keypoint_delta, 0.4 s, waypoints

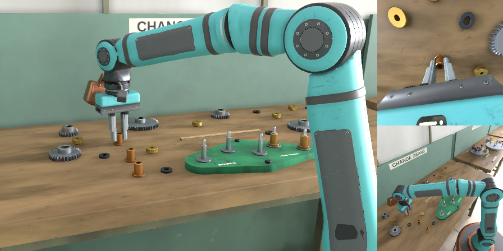R -185 383 1100, 0 100 0, -86 0 -51, 19. Base. Camera 408, 1 30 95, 100 -2 0

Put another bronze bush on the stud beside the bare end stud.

R501486499484499491517499510 B500500500
